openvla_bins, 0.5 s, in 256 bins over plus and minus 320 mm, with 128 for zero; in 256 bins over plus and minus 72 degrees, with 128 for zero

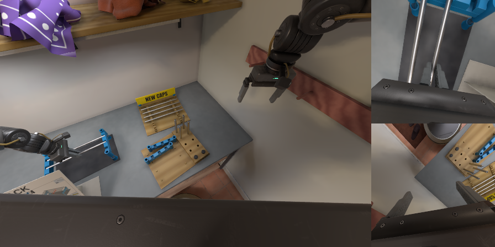R 265 -93 472, 0 57 82, -100 -2 1, 110. L -609 174 714, 22 44 87, 52 70 -48, 10. Base. Head 1 54. Camera 775, 0 -57 -82

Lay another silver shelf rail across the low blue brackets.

128 128 128 128 128 128 255 128 127 127 128 128 128 77 128 128 128 128 128
